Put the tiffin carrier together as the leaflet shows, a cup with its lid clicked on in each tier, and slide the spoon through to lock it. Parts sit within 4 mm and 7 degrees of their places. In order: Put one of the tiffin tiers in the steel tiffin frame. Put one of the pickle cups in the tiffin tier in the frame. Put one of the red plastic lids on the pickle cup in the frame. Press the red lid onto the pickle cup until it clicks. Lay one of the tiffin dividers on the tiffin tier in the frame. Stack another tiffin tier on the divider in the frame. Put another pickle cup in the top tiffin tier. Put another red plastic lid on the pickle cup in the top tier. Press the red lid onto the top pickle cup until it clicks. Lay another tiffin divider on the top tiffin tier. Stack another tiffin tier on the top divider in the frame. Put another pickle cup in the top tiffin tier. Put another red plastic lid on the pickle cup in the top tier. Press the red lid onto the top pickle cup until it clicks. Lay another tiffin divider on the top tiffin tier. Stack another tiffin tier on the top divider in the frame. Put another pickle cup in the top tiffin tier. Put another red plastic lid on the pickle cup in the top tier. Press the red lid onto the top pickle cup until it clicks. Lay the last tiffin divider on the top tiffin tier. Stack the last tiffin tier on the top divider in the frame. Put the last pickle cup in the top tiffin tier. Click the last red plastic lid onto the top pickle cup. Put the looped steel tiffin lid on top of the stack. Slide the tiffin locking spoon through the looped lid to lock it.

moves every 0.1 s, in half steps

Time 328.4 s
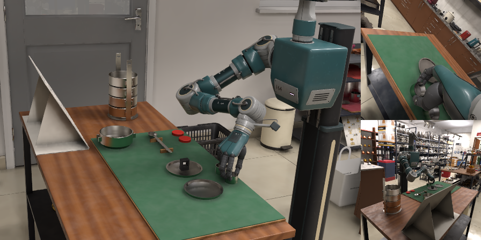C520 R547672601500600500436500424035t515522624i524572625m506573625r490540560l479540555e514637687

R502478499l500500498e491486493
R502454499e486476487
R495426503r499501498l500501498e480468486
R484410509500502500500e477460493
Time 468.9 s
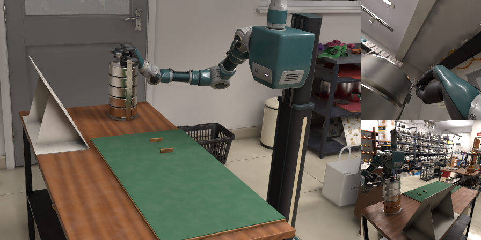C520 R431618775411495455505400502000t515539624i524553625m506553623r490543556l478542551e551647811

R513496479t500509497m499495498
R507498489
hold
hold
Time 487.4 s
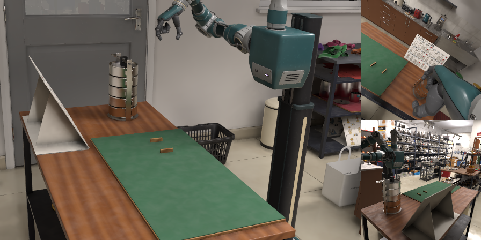C520 R489591746508598484411500454041t515509617i515586618m507544574r490540566l479539559e534588829

hold
hold
hold
hold
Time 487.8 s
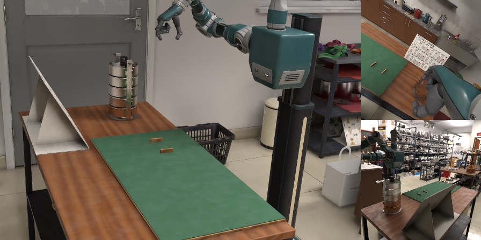C520 R489591746508598484411500454041t515509617i515586618m507544574r490540566l479539559e534588829

done
